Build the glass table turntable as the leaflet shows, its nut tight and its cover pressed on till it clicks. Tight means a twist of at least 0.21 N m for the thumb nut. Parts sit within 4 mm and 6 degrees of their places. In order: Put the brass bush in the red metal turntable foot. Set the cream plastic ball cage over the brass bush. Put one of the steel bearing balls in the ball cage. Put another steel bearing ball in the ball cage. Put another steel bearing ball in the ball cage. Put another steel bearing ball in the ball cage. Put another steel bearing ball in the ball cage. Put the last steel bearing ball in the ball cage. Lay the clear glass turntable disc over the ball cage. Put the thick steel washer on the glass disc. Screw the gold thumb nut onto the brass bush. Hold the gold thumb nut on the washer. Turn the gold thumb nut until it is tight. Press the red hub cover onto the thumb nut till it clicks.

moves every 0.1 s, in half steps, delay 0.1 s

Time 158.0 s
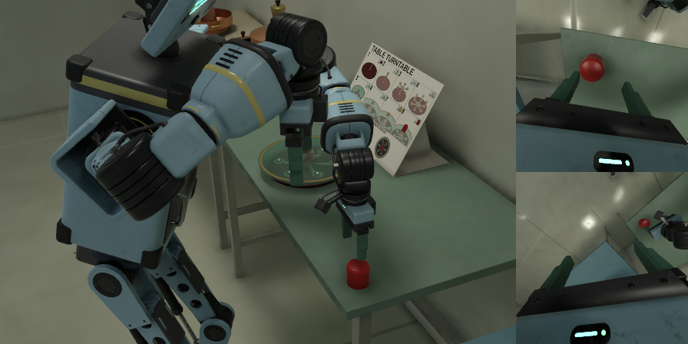C530 R509635477500600500519500598110e451612438 L541727538500600500471500596077e526645608

L503500494
hold
hold
hold
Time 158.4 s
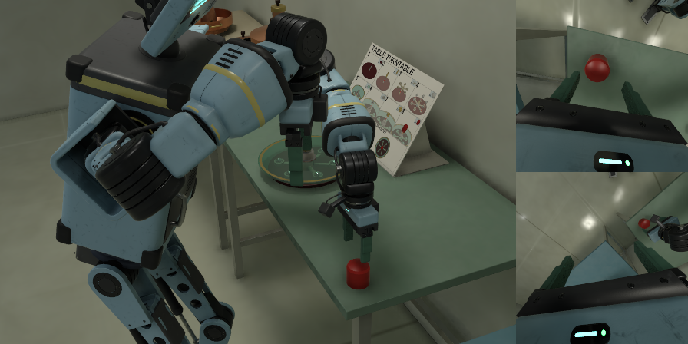C530 R509635477500600500519500598110e451612438 L541727536500600500469500595077e526646608

L504510490
L506520480
L503528486
L503530494499500499500
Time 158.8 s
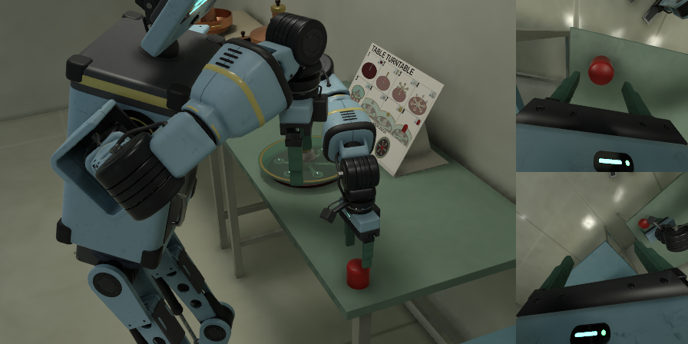C530 R509635477500600500519500598110e451612438 L542731534500600500469500595077e524649604

L501534499
L500538500
L500538500
L500534500
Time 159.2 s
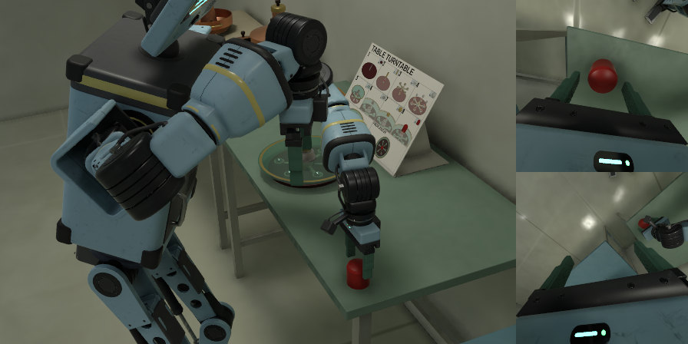C530 R509635477500600500519500598110e451612438 L542739534500600499469501595077e523654603

L500520500e496506493
hold
hold
L500502500500500500460
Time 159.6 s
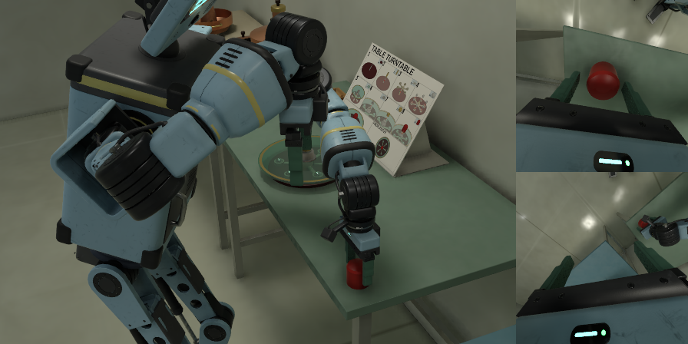C530 R509635477500600500519500598110e451612438 L542741534501600499469501595077e523655602

L500502500500500500460
L500500500500500500460
L500498500500500500460
L501498501500500500490
